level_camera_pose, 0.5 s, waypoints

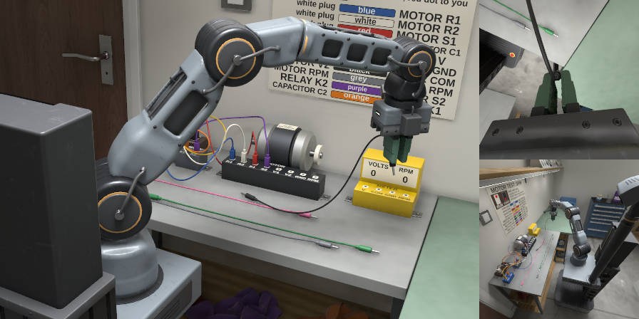R 316 460 1071, 1 100 1, 97 -1 25, 10. Base. Camera 1492, 1 41 91, 100 -3 0
R579615518501600501597499525010 B500500500

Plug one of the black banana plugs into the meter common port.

R579631544515589543595499469000
